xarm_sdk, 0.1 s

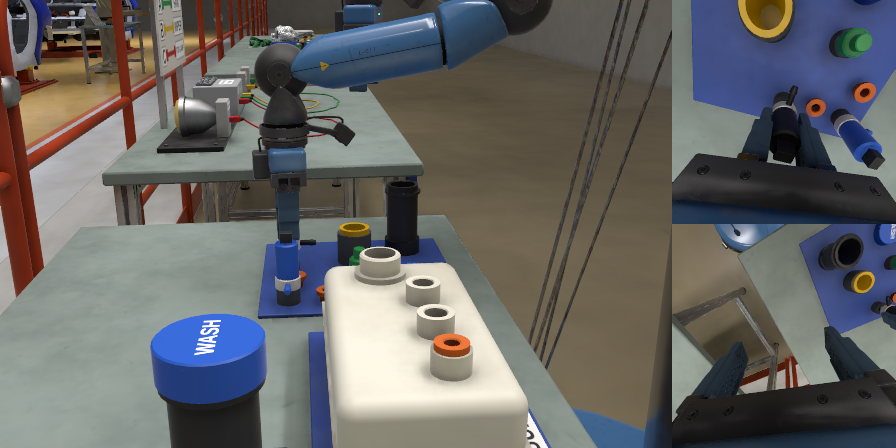R 460 39 253, 0 0 -100, 0 100 0, 94. L 523 302 72, 1 0 -100, -38 93 0, 30. Base. Camera 219 1256 400, 22 -92 -31, -97 -23 -2
right.set_servo_cartesian([460.0, 39.2, 253.0, -180.0, -0.1, -180.0])
right.set_gripper_position(850)
left.set_servo_cartesian([522.6, 301.5, 72.5, -179.9, 0.3, -157.9])
left.set_gripper_position(269)
base.move(0.0, 0.0, 0.0)

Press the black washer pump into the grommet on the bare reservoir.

right.set_servo_cartesian([459.5, 39.1, 253.4, -180.0, 0.0, -180.0])
left.set_servo_cartesian([517.2, 309.9, 119.1, -179.9, 0.3, -163.9])
left.set_gripper_position(0)
base.move(-0.1, 0.1, 0.0)
